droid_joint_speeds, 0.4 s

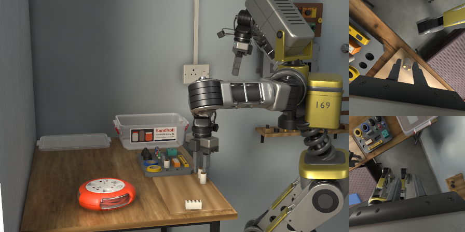R joints 127 57 -77 130 127 -103 66, 269 -181 323, 16 5 -99, 26 -96 -1, 30. L joints 100 53 -119 132 -100 71 -41, 310 188 36, 0 1 -100, -86 51 1, 30. Torso joints 315. Base. Camera -58 1747 594, 28 -93 -23, -96 -29 1

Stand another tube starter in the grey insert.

[0.00, 0.00, 0.00, 0.00, 0.00, 0.00, 0.00, 0.73, 0.00, 0.00, 0.00, 0.00, 0.00, 0.00, 0.00, 0.83, 0.000, 0.000, 0.000, 0.000]
